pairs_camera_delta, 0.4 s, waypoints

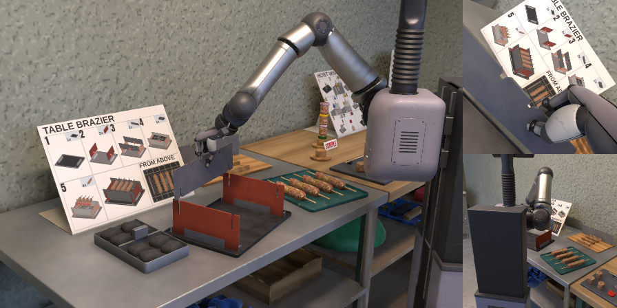R -72 26 1499, -6 95 32, -85 -21 47, 0, tips 13 33 104, 21 42 105, 5 42 105, -9 37 47. Base. Camera 641, 2 -95 -30

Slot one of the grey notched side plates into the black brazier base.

position x=+2 y=+22 z=+6 rotation rx=+2.0 ry=+1.0 rz=+2.8 thumb thumb_x=+5 thumb_y=+30 thumb_z=-18 index index_x=-6 index_y=-15 index_z=-7 middle middle_x=-2 middle_y=-16 middle_z=-11 ring ring_x=+0 ring_y=+0 ring_z=+0 | base forward=+0 left=+0 turn_left=+0.0
